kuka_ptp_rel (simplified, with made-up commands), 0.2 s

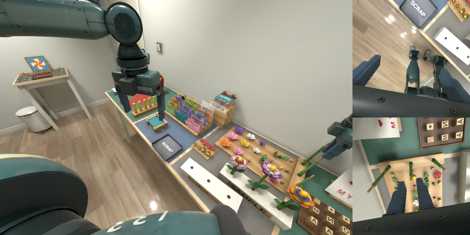R joints 95 56 -95 75 -87 91 -46, 528 -394 191, -1 -1 -100, -91 42 1, 20. L joints -29 130 51 119 127 -85 54, 353 222 341, 0 0 -100, 0 -100 0, 110. Torso joints 429. Base. Camera 110 29 549, 74 27 -62, 34 -94 0

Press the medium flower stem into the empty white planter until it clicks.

R: PTP_REL {A1 -1.03, A2 0.16, A3 -0.07, A4 0.23, A5 -0.28, A6 -1.48, A7 3.55}
